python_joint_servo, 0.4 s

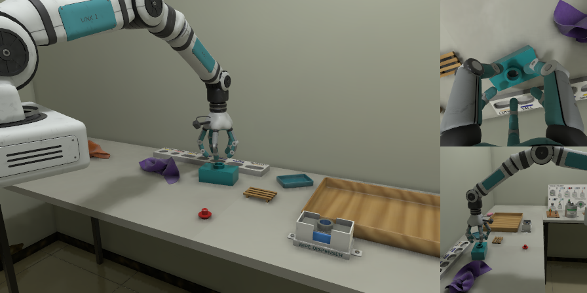R joints -18 67 58 0 55 -21, 723 217 106, 0 0 -100, 78 62 0, 69, tips 0 -42 146, 40 -13 147, 25 35 146, -25 34 146, -40 -13 146. Torso joints 767. Camera -15 -632 453, 63 72 -28, 75 -66 -1
arm.servo_j([-0.314, 1.166, 1.012, 0.003, 0.960, -0.359])
arm.gripper.move(0.069)
arm.move_thumb(0.000, -0.042, 0.146)
arm.move_index(0.040, -0.013, 0.147)
arm.move_middle(0.025, 0.035, 0.146)
arm.move_ring(-0.025, 0.034, 0.146)
arm.move_little(-0.040, -0.013, 0.146)
torso.move(0.767)

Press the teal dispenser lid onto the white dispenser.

arm.servo_j([-0.313, 1.172, 1.012, 0.004, 0.951, -0.361])
arm.gripper.move(0.066)
arm.move_thumb(0.000, -0.039, 0.146)
arm.move_index(0.036, -0.012, 0.147)
arm.move_middle(0.023, 0.033, 0.146)
arm.move_ring(-0.023, 0.031, 0.146)
arm.move_little(-0.036, -0.012, 0.146)
